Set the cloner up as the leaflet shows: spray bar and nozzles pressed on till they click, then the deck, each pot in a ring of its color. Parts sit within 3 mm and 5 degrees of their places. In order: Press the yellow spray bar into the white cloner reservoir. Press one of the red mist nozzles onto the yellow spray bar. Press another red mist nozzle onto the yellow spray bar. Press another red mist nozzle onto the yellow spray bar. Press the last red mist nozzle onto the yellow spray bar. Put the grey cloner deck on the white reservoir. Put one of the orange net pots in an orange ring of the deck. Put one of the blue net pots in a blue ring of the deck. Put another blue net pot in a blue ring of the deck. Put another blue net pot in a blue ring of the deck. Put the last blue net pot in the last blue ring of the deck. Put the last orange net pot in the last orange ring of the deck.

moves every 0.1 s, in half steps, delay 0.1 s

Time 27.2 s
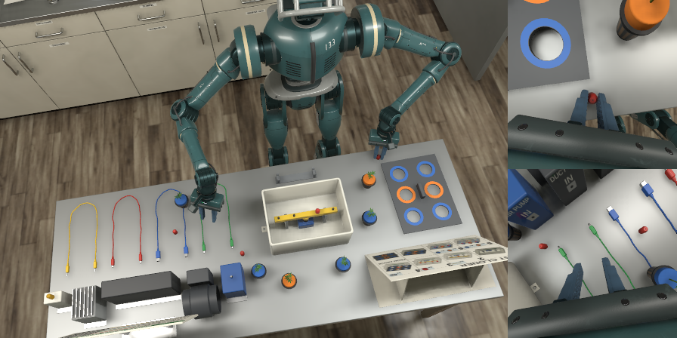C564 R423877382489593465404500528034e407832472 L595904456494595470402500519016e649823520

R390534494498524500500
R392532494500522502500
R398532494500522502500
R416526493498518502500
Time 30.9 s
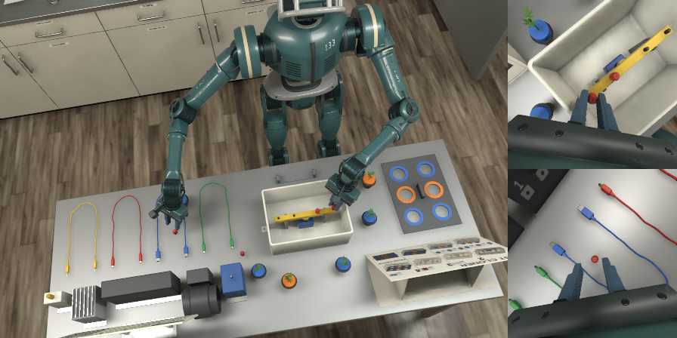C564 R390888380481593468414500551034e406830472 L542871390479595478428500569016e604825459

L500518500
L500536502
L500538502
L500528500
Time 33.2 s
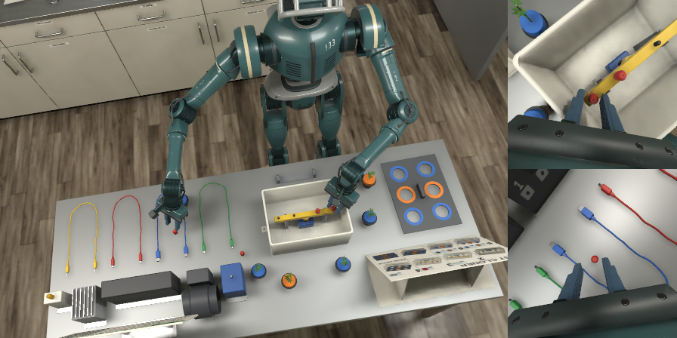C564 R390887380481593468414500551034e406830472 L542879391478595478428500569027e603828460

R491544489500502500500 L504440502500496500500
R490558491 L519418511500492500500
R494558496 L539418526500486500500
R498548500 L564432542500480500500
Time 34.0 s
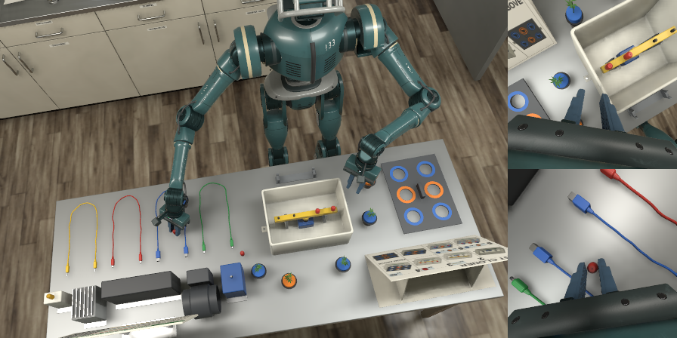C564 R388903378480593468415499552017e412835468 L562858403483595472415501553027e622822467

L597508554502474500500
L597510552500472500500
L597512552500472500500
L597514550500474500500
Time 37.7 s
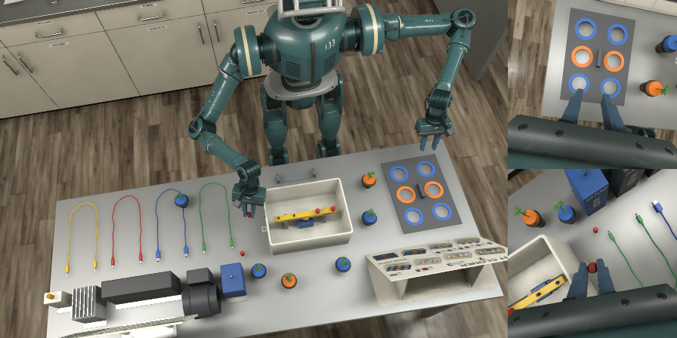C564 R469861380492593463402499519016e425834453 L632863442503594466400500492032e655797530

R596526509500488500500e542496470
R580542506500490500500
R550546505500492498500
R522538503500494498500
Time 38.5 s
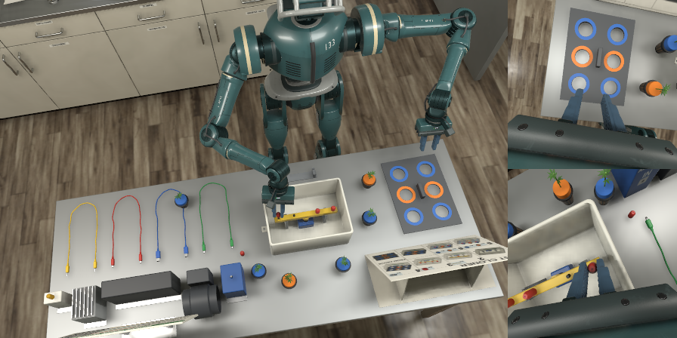C564 R492870382497593462400499507016e436835448 L631863442502594466400500492032e655797530

R498518500
R498534498
R498536498
R500526500
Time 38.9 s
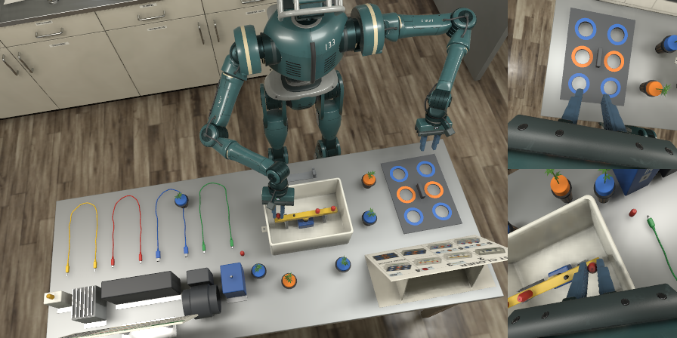C564 R491873382497593463400499507016e435836449 L632863442502594466400500492032e655797530

R498524500
R498530500
R498528500
hold
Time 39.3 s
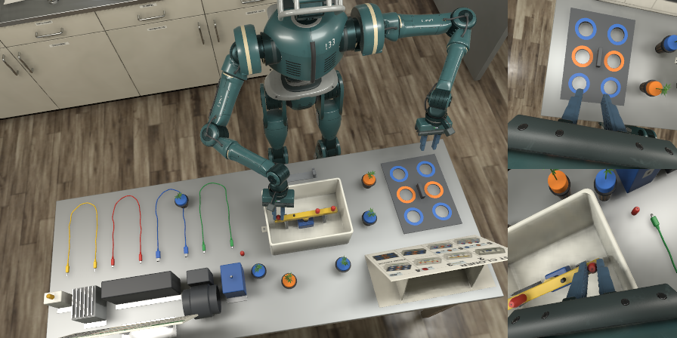C564 R492877381497592461400500507017e435838450 L632863443502594466400500492032e655797530

hold
R498508502
R498498502
R498496502
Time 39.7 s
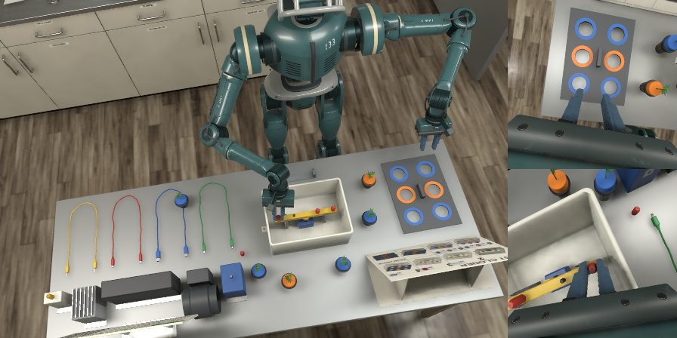C564 R492877381497592462400500507016e435838450 L632863442502594466400500492032e655797530

hold
R498496500
hold
R498496500500500500515
R498498500500500500511
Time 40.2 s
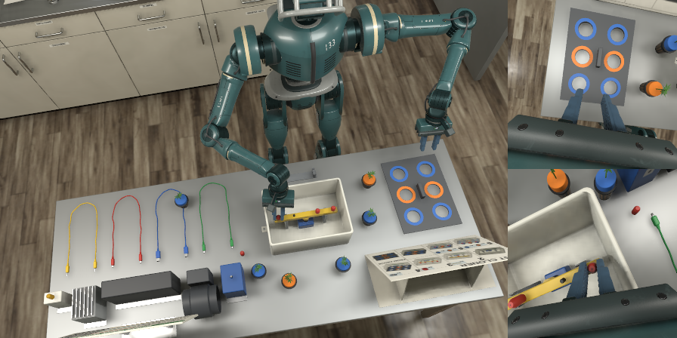C564 R492877381497593462400500507016e435837449 L632863442502594466400500492032e655797530

R500500500
R500502500
hold
hold
hold
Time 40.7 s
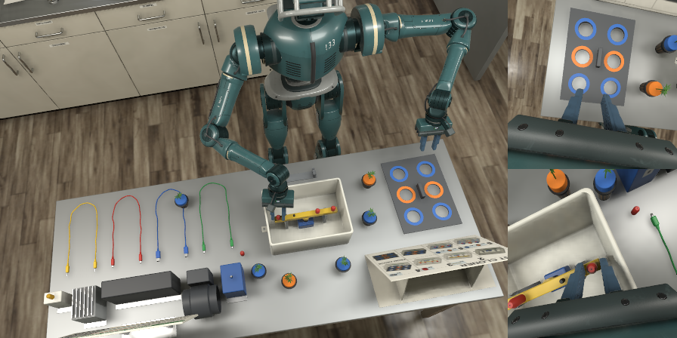C564 R491877381497593462400500507027e435837449 L632863442502594466400500492032e655797530

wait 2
R502474500
R498444502500496500507
R482424505500490500500
R459426510500486500500
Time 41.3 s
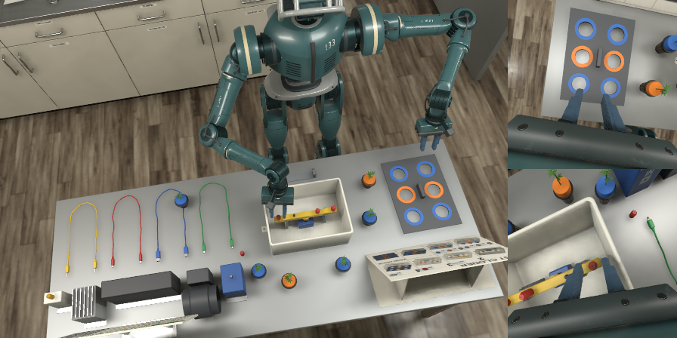C564 R491869382498593462400500505034e435836448 L632863442502594466400500492032e655797530

R433448512502484500500
R415478513502482500500
R409512515502482498500
R417536515500482498500
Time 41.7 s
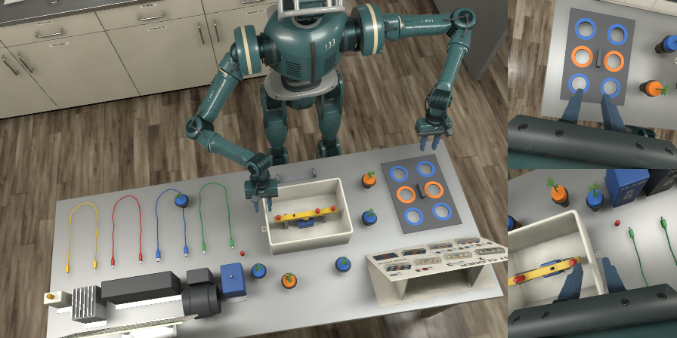C564 R476860384502593463400500493034e423830452 L632863442502594466400500493032e655797530

R439544513500486500500
R463540510500492500500
R484526507500496500500
hold
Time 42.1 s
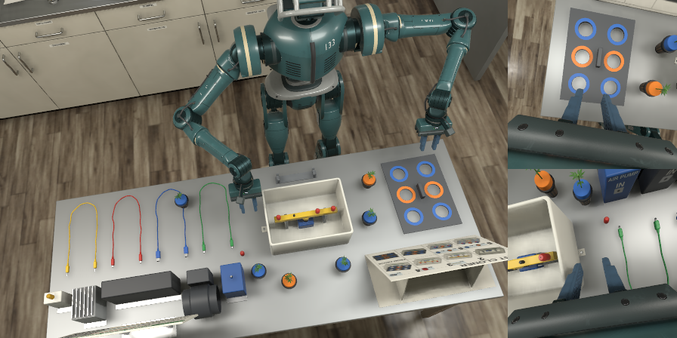C564 R465869387506593463401500484034e412828462 L632863442502594466400500492032e655797530

hold
hold
B504498500
B514492500
B528485500
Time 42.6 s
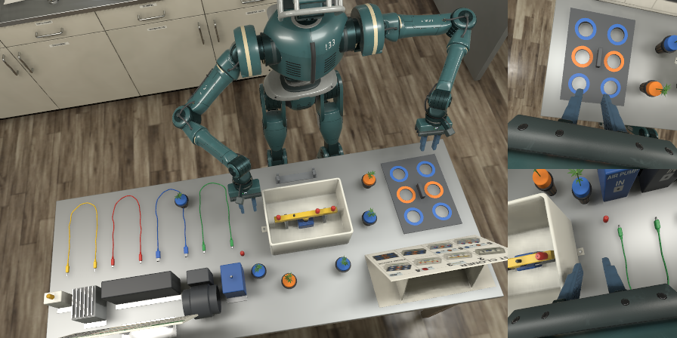C564 R465869387506593463401500484034e411828462 L631863442502594466400500492032e655797530

B540478499
B547475499
B545475499
B538480500
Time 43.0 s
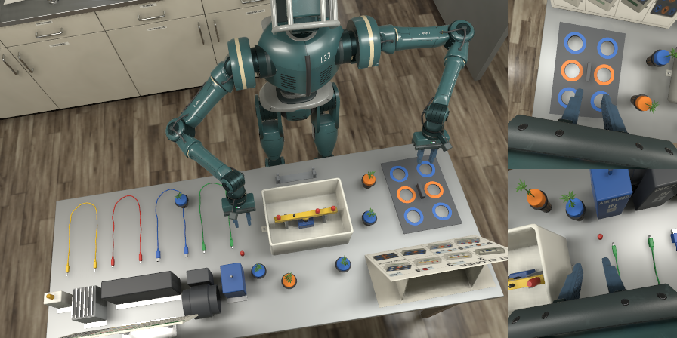C564 R459869371506593463401500484034e405828446 L626863426502594466400500493032e650797514

B525487500
hold
hold
hold
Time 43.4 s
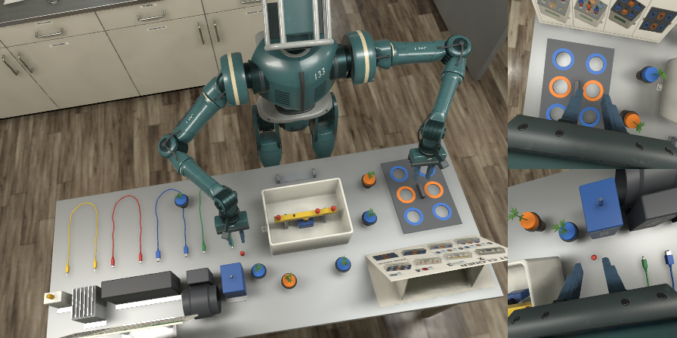C564 R454870358506593463401500484034e401828434 L621863412502594467400500493032e645797501

hold
hold
hold
hold
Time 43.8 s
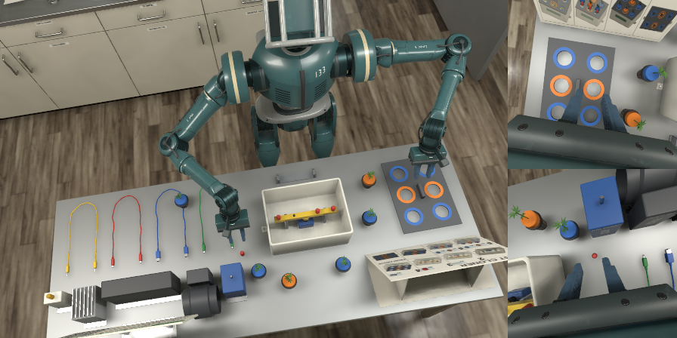C564 R455869359506593463401500484034e401828435 L622863414502594466400500493032e646797502

R500522502500494500500 L510526501498498500500
R498548500500486500500 L520554501498494500500
R496566500500480500500 L530576504496488500500
R498570500500478500500 L534582504494486500500
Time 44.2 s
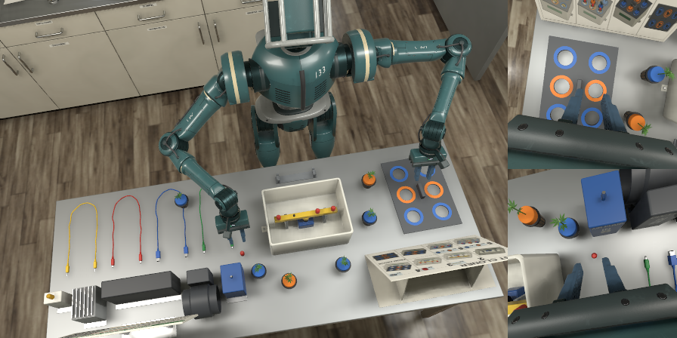C564 R455874359508593464402500479034e401829436 L624868414503594466400500491032e646798502

R500564504500482500500 L530574504496488500500
R502548502 L522554503496492500500
R500524500 L512528503
R500508500500498500500 L504510500
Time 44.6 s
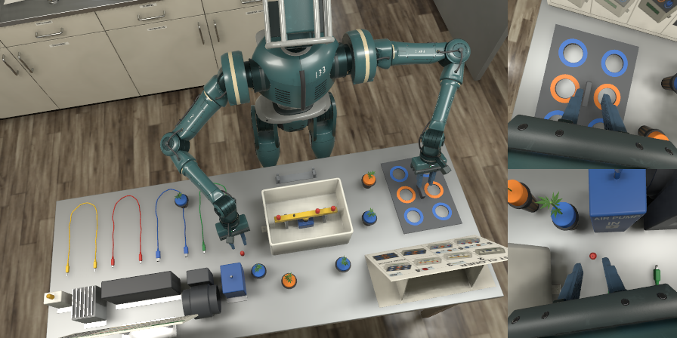C564 R454887359512593465405500468034e401832438 L630883415506593463402499483032e645801501

hold
R498500500500500500500
hold
hold
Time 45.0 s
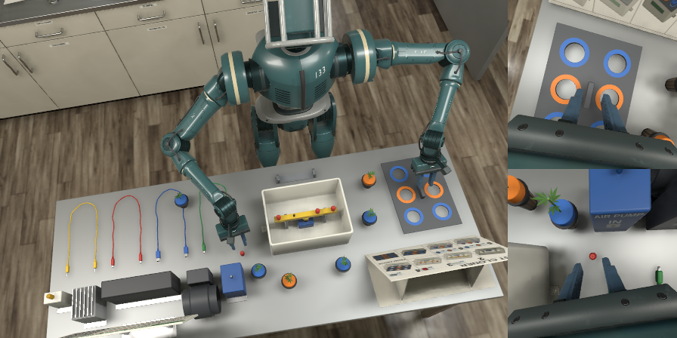C564 R454888359512593465406500467034e401832438 L630885415506593463402500482032e645802501

R505520488
R509540478
R511554481 L500500500
R505556488
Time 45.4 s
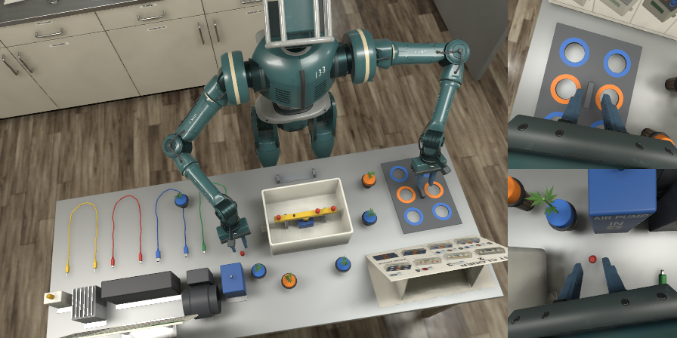C564 R455892357512593465405500467034e404834437 L630885415506593463402500482032e645802501

R500548496
R500534500
R500518500
hold
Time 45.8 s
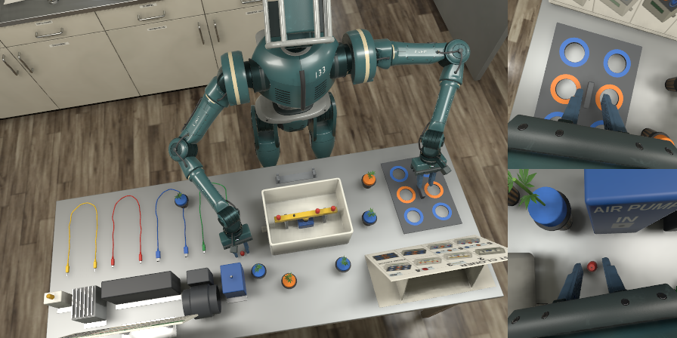C564 R456902355512593465405500467034e407838436 L630885415506593463402500482032e645802501

hold
R500500500500500500466
hold
hold
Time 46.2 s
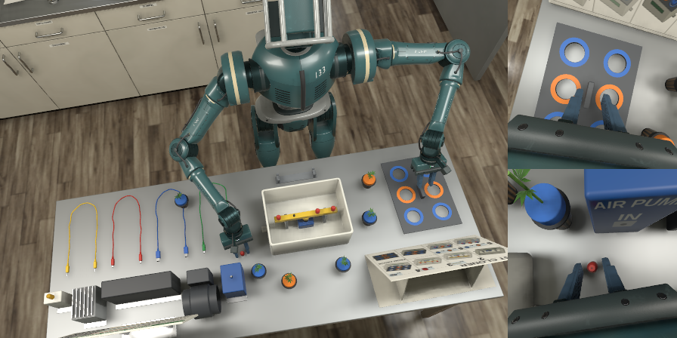C564 R456902355512593465405500467029e408838436 L630885415506593463402500482032e645802501

hold
hold
hold
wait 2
R500482500
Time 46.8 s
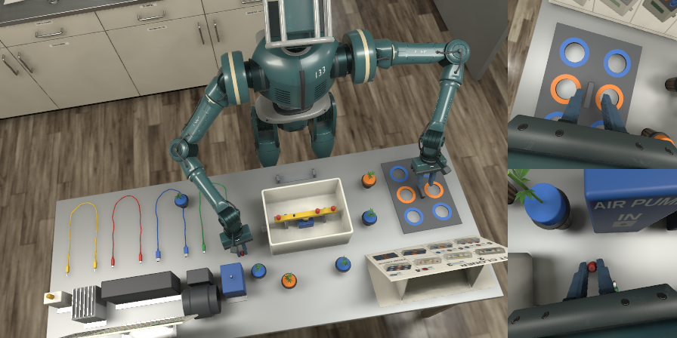C564 R456903355512593465405500467016e408838436 L630885415506593463402500482032e645802501

R502464500500498500500
R512442507500496500500
R521430515500492500500
R531416524500490500500
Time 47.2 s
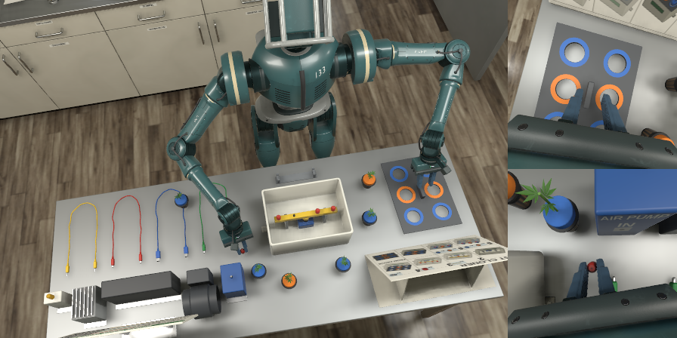C564 R457894356513593465406500465016e406836436 L630885415506593463402500482032e645802501

R539408528500488500500
R548406533502484500500
R556410537502480500500
R562418541500476500500
